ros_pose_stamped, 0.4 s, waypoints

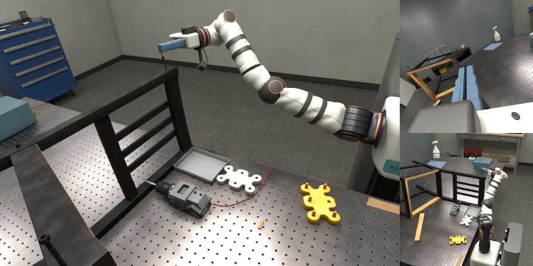R 248 -710 398, 91 -42 2, -42 -90 -15, 3. Camera 876 -182 627, -68 -47 -56, -51 86 -10
pose: {position: {x: 0.2483, y: -0.7101, z: 0.3977}, orientation: {x: 0.671, y: -0.203, z: 0.706, w: 0.102}}
gripper: {position: 0.0032}

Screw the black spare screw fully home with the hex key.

pose: {position: {x: 0.2490, y: -0.7105, z: 0.4006}, orientation: {x: 0.662, y: -0.196, z: 0.717, w: 0.097}}
gripper: {position: 0.0023}
